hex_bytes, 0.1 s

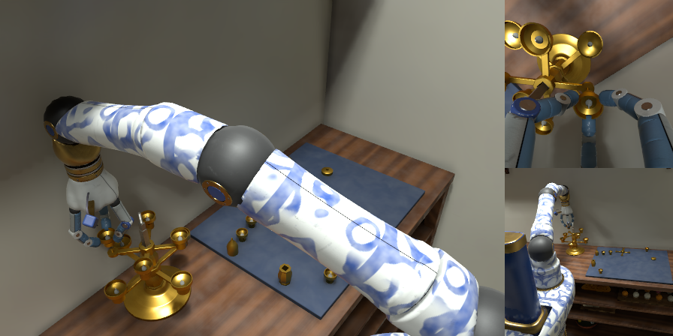R -292 613 624, 0 100 2, -96 0 26, 29, tips 0 -22 146, 19 11 146, -20 12 146. Base. Camera 802, -2 60 80, 100 3 0

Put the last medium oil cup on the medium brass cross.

800800800800800800E64800800800800800800800800800800800800
